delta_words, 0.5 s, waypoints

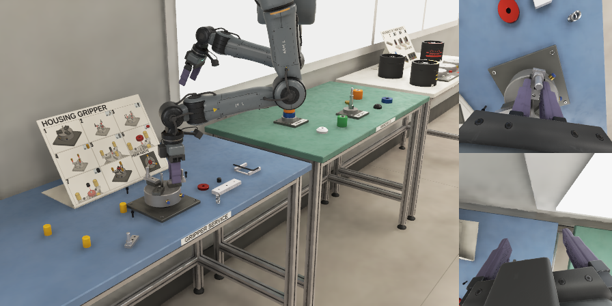R -181 464 2070, -41 90 16, 37 0 93, 94. L -180 638 1438, 0 100 0, 35 0 -94, 19. Base. Camera 727, 0 36 93, 100 1 0

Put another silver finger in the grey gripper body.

R right 0 L left 1 tipaway 0 open 15 B500500500
